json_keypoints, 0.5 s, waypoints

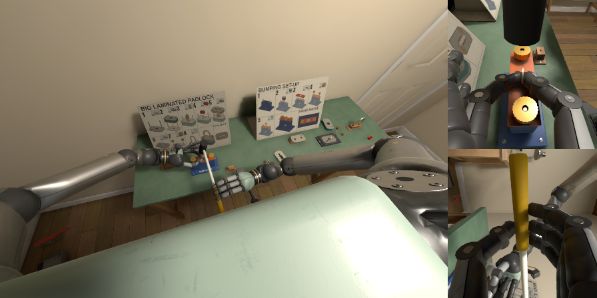R 277 -41 1024, -11 99 1, -10 -2 99, 12, tips 0 -16 145, 23 14 146, 0 14 146, -23 13 146. L 484 -5 953, -8 -93 -37, -99 10 -4, 0, tips 0 8 144, 23 -78 145, 0 -6 146, -23 -77 145. Base. Head -16 58. Camera 123 -18 1599, 50 -15 -85, -28 -96 0
{"right": {"points": [290.4, -160.6, 1022.9, 278.8, -41.0, 1008.5, 275.5, -41.7, 1040.2], "thumb": [0.0, -16.0, 144.6], "index": [23.0, 14.4, 146.3], "middle": [0.0, 13.6, 145.8], "ring": [-23.0, 12.8, 146.1]}, "left": {"points": [494.1, 106.5, 996.8, 474.4, -3.6, 952.2, 494.3, -5.6, 952.9], "thumb": [0.0, 8.1, 144.3], "index": [23.0, -77.5, 145.4], "middle": [0.0, -6.1, 145.9], "ring": [-23.0, -77.1, 145.2]}, "base": [0.0, 0.0, 0.000], "head": [-0.285, 1.021]}

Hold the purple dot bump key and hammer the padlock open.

{"right": {"points": [288.6, -161.8, 1023.3, 276.7, -42.3, 1014.5, 274.5, -42.7, 1034.3], "thumb": [0.0, 5.4, 134.4], "index": [23.0, 1.9, 141.5], "middle": [0.0, 0.5, 140.3], "ring": [-23.0, 3.1, 142.1]}, "left": {"points": [494.1, 106.7, 997.4, 474.6, -3.1, 951.8, 494.5, -5.1, 952.7], "thumb": [0.0, -2.0, 139.3], "index": [23.0, -76.6, 145.2], "middle": [0.0, 7.7, 139.0], "ring": [-23.0, -77.5, 145.6]}, "base": [-0.1, -0.3, 0.000], "head": [-0.284, 1.019]}
